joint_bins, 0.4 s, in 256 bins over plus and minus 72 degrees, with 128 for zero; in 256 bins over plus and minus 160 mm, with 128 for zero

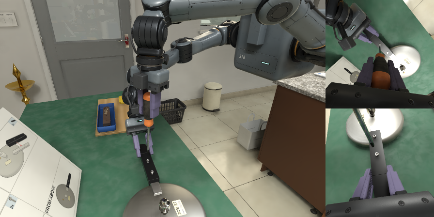R joints 81 -8 -95 26 -47 32 -130, 665 131 55, 8 70 -71, 99 -11 0, 33. L joints 119 4 -137 49 -72 48 161, 660 178 238, 5 0 -100, -49 87 -3, 30. Torso joints 393. Base. Camera 827 649 499, -36 -81 -45, -91 41 0

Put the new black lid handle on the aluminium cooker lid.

128 128 128 128 128 128 128 2 123 130 135 128 127 120 128 0 128 128 128 128
